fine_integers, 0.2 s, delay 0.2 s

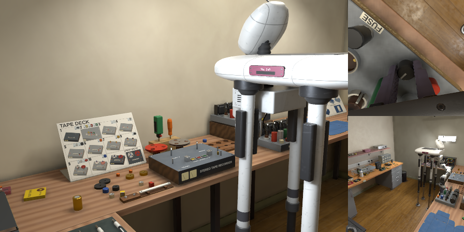R 459 -650 73, 0 1 -100, -79 61 0, 24. Base. Camera -644 992 610, 81 -56 -21, -57 -82 -3
45917,-65023,7308,-13785,28171,58,2443,0,0,0

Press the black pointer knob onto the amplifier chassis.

45920,-65034,5706,-13792,28166,61,34,-2,20,2
